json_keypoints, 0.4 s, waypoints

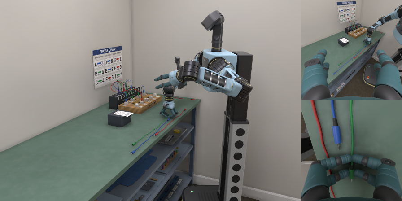R 330 -134 -7, 0 0 -100, 90 -43 0, 0, tips 19 -6 109, 19 7 109, -19 12 109, -19 -13 109. L 360 462 392, 31 -86 -40, -94 -34 0, 112, tips 19 66 131, 19 -66 131, -19 -66 131, -19 66 131. Base. Camera 442 1759 685, 1 -96 -28, -100 -1 0
{"right": {"points": [329.4, -134.1, 112.6, 320.8, -129.5, -7.4, 338.9, -138.0, -7.3], "thumb": [18.6, -6.3, 109.5], "index": [18.6, 7.4, 109.5], "middle": [-18.6, 12.4, 109.1], "ring": [-18.6, -12.9, 109.0]}, "left": {"points": [322.5, 564.6, 440.3, 298.4, 439.0, 391.5, 422.1, 484.1, 392.1], "thumb": [18.6, 66.0, 131.1], "index": [18.6, -66.1, 131.1], "middle": [-18.6, -66.1, 131.1], "ring": [-18.6, 66.1, 131.0]}, "base": [0.0, 0.0, 0.000]}

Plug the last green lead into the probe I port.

{"right": {"points": [328.9, -133.9, 123.0, 320.7, -129.9, 3.0, 338.9, -138.3, 3.1], "thumb": [18.6, 3.7, 99.3], "index": [18.6, -8.7, 94.3], "middle": [-18.6, -4.7, 94.9], "ring": [-18.6, 4.7, 94.9]}, "left": {"points": [323.9, 564.6, 440.1, 299.7, 439.0, 391.4, 423.5, 484.0, 391.8], "thumb": [18.6, 66.1, 131.0]}, "base": [-0.1, -0.8, 0.000]}
